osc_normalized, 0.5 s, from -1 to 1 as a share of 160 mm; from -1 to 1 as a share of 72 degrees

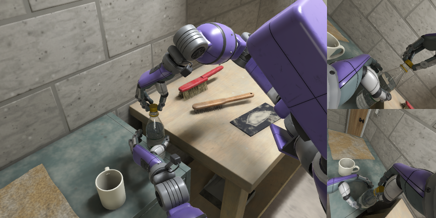R 489 -278 1114, 0 0 -100, 100 -8 0, 21, tips 15 28 124, 21 62 125, 4 65 125, -12 57 122. L 494 -260 1012, -17 -98 -11, -98 17 -4, 72, tips 15 -4 125, 21 -90 126, 4 -90 125, -12 -91 122. Camera 395 368 1585, 8 -80 -59, -100 -7 -4

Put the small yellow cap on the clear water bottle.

[0.000, -0.002, -0.059, 0.000, 0.000, 0.000, 0.88, 0.000, 0.000, 0.000, 0.000, 0.000, 0.000, 0.000, 0.000, 0.000, 0.000, 0.000, 0.000, -0.024, -0.154, -0.013, 0.000, 0.000, 0.000, -0.48, 0.000, 0.020, 0.000, 0.000, -0.010, 0.000, 0.001, 0.001, 0.000, 0.000, 0.000, 0.000]
